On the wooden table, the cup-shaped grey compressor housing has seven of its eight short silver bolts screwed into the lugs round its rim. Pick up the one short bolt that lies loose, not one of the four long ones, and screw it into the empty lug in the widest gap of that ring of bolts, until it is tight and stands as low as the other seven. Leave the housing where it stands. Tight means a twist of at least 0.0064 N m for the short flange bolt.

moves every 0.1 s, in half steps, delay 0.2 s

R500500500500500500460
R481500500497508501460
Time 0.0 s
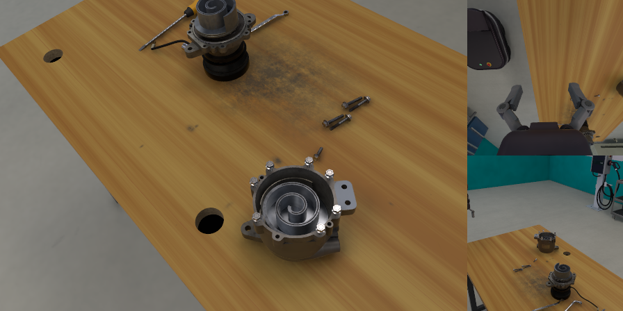C554 R625599358500600500425500434070e640550377

R450500501494518501460
R418500503491528499463
R394500504488538500500
R382498503487542501500
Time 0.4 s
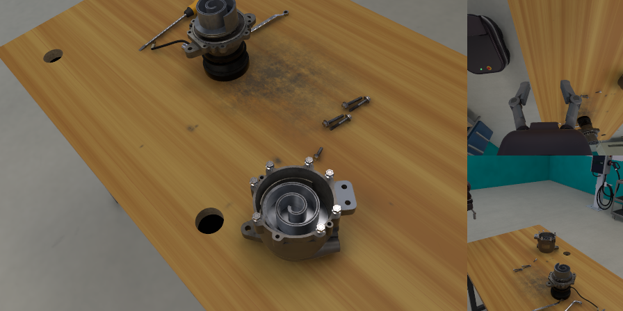C554 R615599358500600496417497444035e631550379

R379498504487542501500
R379498504487540501500
R381496505486540500500
R380496507486540500500
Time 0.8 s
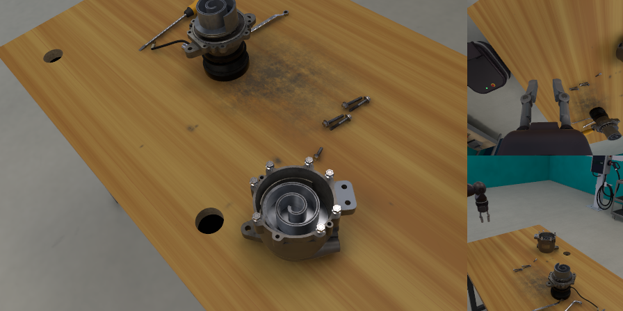C554 R588598358497599487404493474024e608550382

R380496507487538499500
R380496507488538500500
R381494505487538501500
R381494505486536500500
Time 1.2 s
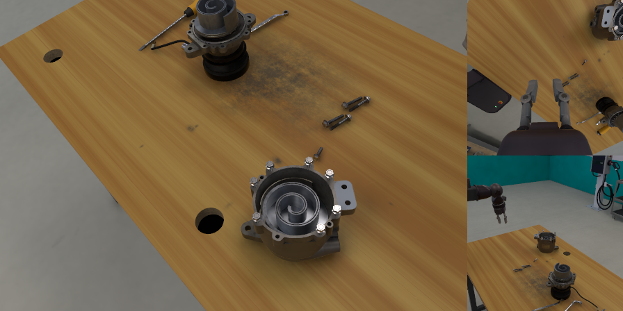C554 R562598360492597479400493504024e585550385

R380494510485536498500
R379494508485536498500
R380494510487534499500
R400494508488528500500
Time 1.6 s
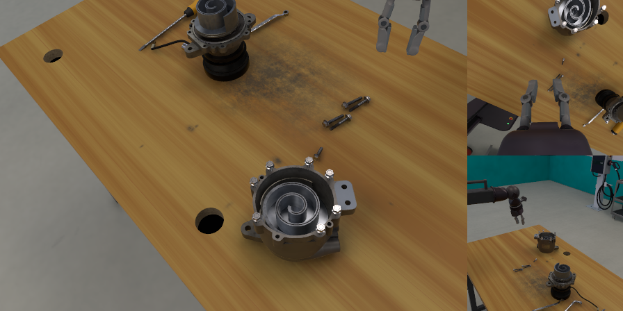C554 R535596361487595471405497532024e563550389

R430494506491520499500
R462496504496512500500
R487498501
hold
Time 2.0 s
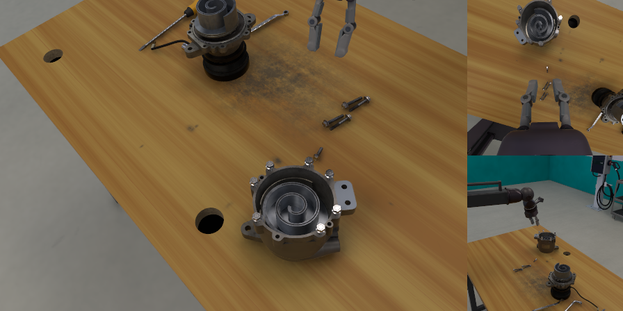C554 R518595362483593467412500547024e548550391

hold
hold
R500502500
R500510500e500512500
R500522500e500522500
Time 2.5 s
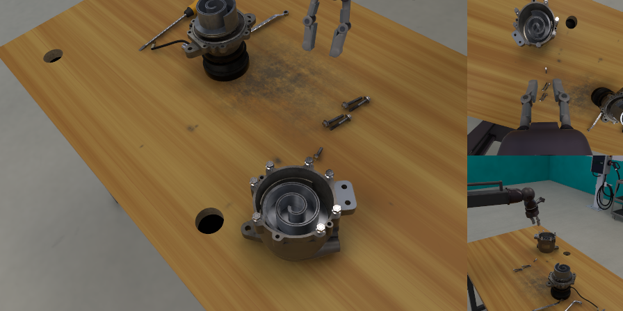C554 R518595362483593467412500547024e548550391

R500534500e500534500
R500542500e500540500
R500550500e498544499
R500556500e498544496
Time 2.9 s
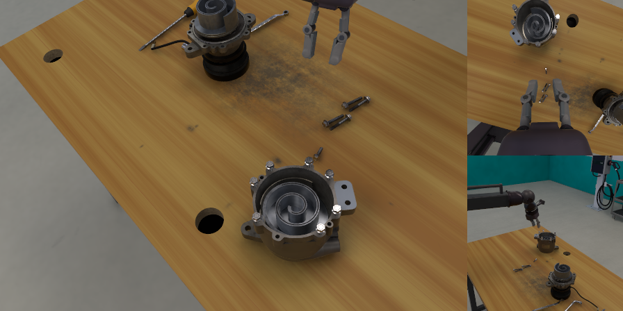C554 R518601362483593467412500547024e548557391

R500554500e498544496
R500556500e498544499
R499554502496500502500e500544500
R499552502e499544502
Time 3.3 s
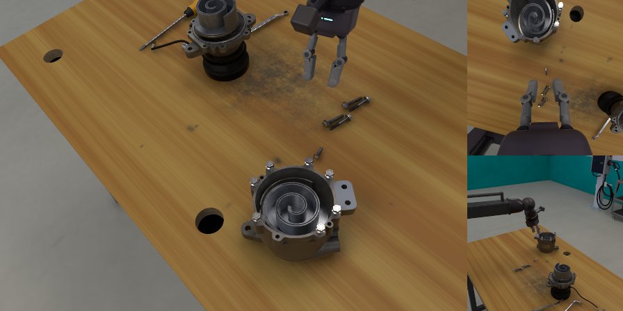C554 R518611362483593468412500547024e548567391

R500556500e498542499
R500556500e499544497
R500554500e498544499
R500554500e498542499
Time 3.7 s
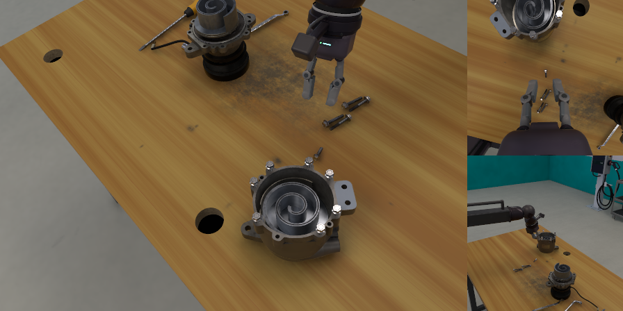C554 R518621362483593468412500547024e548577391

R500554500e498544499
R500554500e498544499
R499554502e498544499
R499556502e498544499
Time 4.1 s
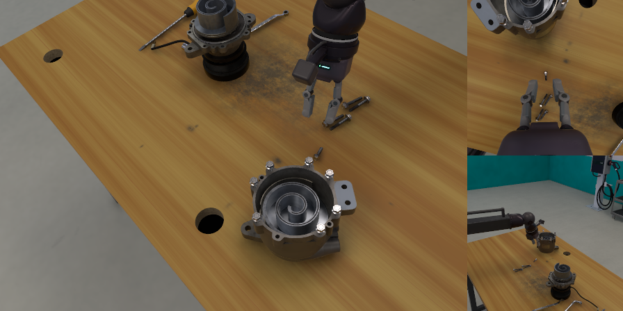C554 R518631362483593468412500547024e548587391

R500554500e498544499
R500550500e500544500
R500542500e502544504
R500528500e501530503
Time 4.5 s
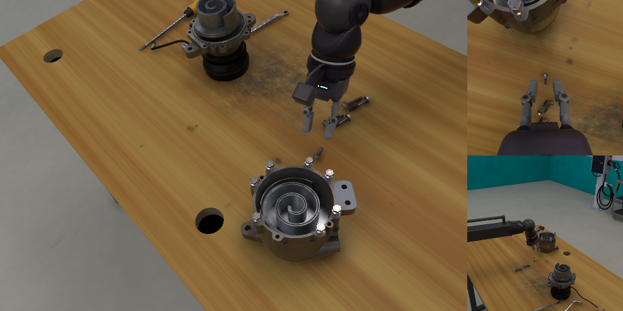C554 R518641362483593468412500547024e548597391

R500512500e500514500
hold
hold
hold
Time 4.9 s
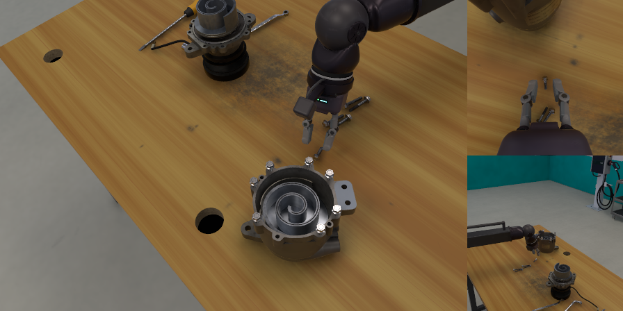C554 R518646362482593467412500547024e549601391

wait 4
R500502500
R500510500e500510500
R500526500e500526500
R500540500e498538499
R500546500e500544500
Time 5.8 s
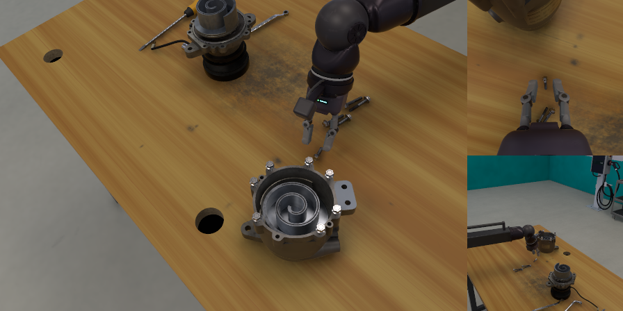C554 R518648362482593467412500547024e549604391

R500538500e500538500
R500520500e500520500
hold
hold
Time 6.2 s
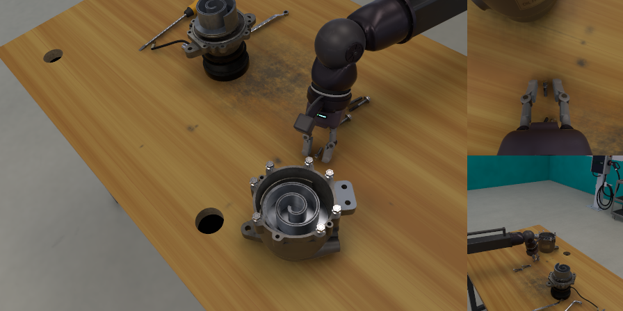C554 R518657362482593467412500547025e549611391

hold
R500504500
hold
R500506500
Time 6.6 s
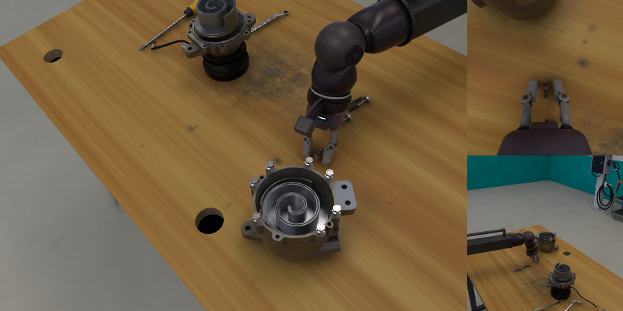C554 R518656362482593467412500547024e549612391

hold
R499506502501500498497
R499506502501500498508
hold
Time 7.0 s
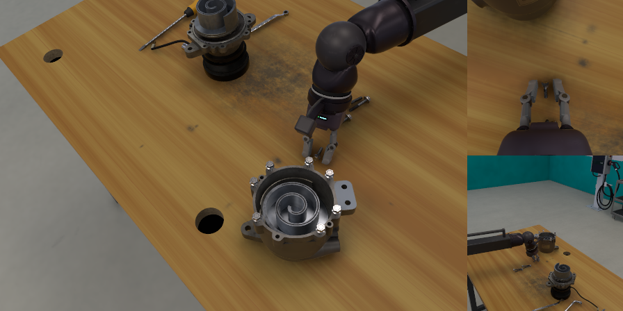C554 R518657362482592466412500547025e549612392

R500506500503500499490
hold
hold
R497506501503500499490
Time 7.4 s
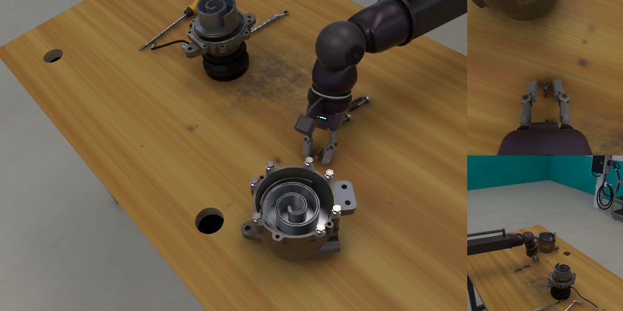C554 R518656362481592466412500547023e549612391

R494506501501500498491
R493506503501500498493
R493506503503500499494
R494506501503500499494
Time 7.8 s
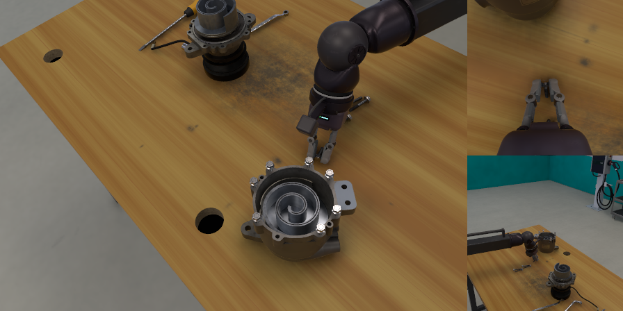C554 R519656362482592466412500547012e549612392

R494506501503500499494
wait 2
R492500505496500502500
R493496507489500507500
R489490517485500509500
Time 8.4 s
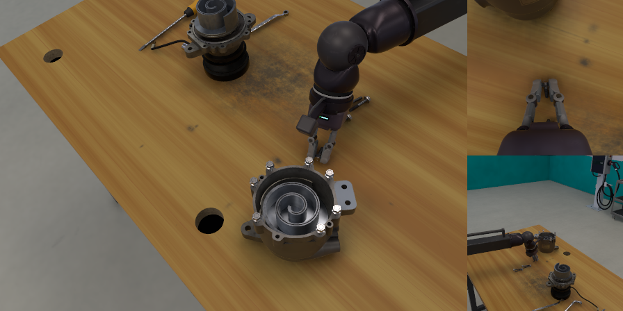C554 R519656362482592465412500547011e549612392

R490484527485500509500
R489486540489500507500
R484490551493500503500
R482496555
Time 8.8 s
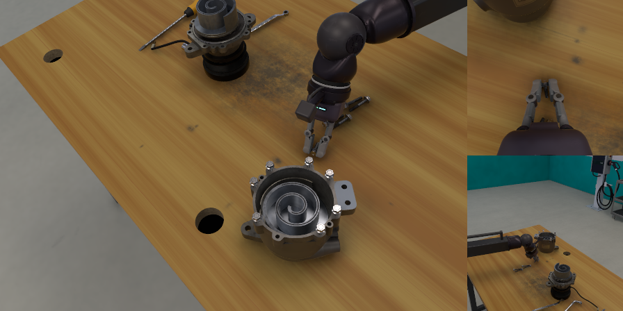C554 R517654367476587456412500547011e550612402

R480500558
R483506553507500497500
R487510544511500493500
R489510529511500493500
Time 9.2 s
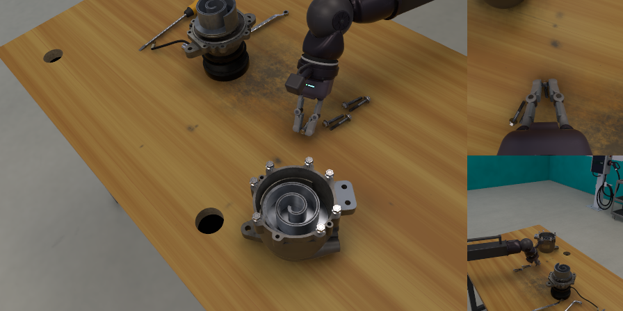C554 R513654379476586455412500547011e547612412

R494508517510500495500
R497506508509500496500
R498504503507500497512
R500502500504500498500
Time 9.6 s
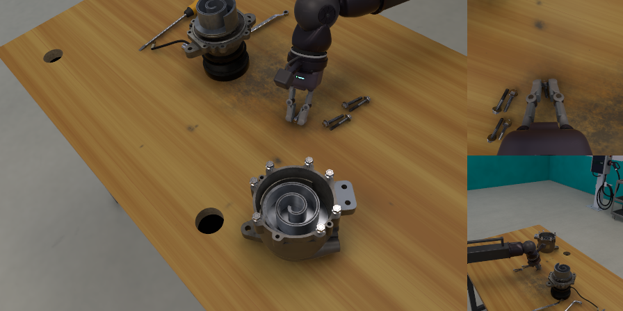C554 R511656385480590462412500547011e544612413

hold
hold
hold
hold
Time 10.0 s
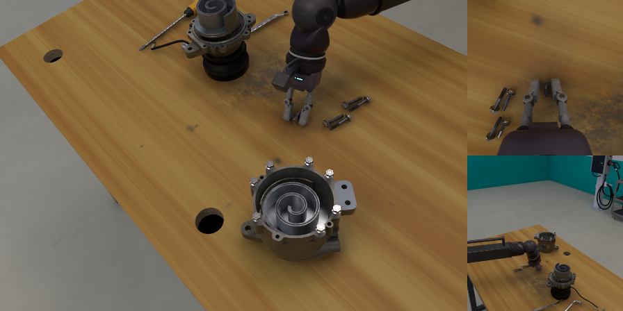C554 R511656385481591464412500547023e543612413

R500496500
R500482500e500482500
R500466500e500466500
R500456500e500458500
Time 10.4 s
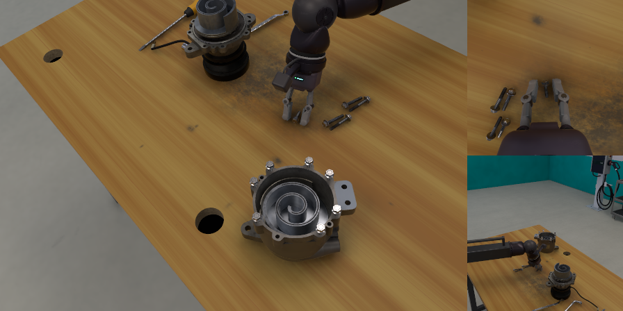C554 R511655385481591464412500547023e543610413

R500460500e500460500
R500472500e500472500
R500488500
hold
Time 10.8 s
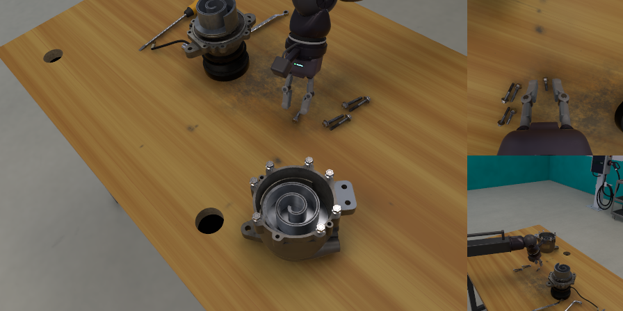C554 R511647385481591464412500547023e543602413

hold
hold
R500506500509498494500
R500514500520496487500
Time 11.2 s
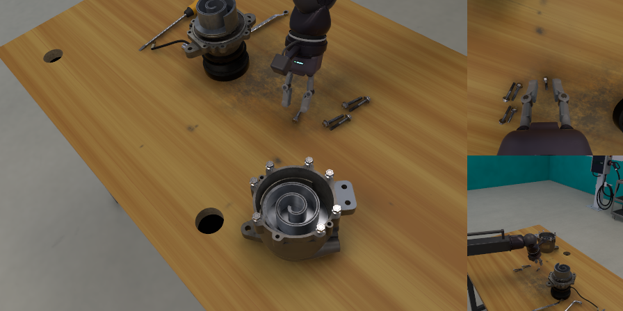C554 R511647385481591464412500547023e543602413

R498516499531494482500
R498516499537494479500
R498512499540496478500
R498506499542498479500
